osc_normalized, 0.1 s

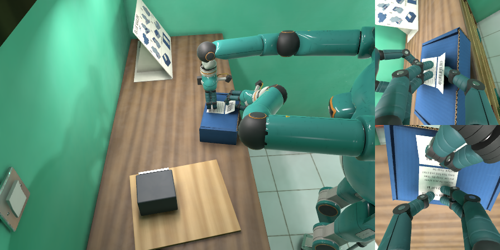R 612 -46 91, -6 -2 -100, -37 93 0, 10, tips 0 -14 145, 12 14 147, -12 12 146. L 532 -66 97, 72 -36 -59, -68 -17 -72, 18, tips 0 19 146, 12 -16 146, -12 -16 147. Base. Camera 284 902 907, 31 -67 -68, -93 -37 -6

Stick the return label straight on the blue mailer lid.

[0.000, 0.000, 0.000, 0.000, 0.000, 0.000, 0.84, 0.000, 0.000, 0.000, 0.000, 0.000, 0.000, 0.000, 0.000, 0.000, -0.011, -0.002, 0.000, 0.000, 0.000, 0.000, 0.69, 0.000, 0.000, 0.000, 0.000, 0.000, 0.000, 0.000, 0.000, 0.000, 0.000, 0.000, 0.000]
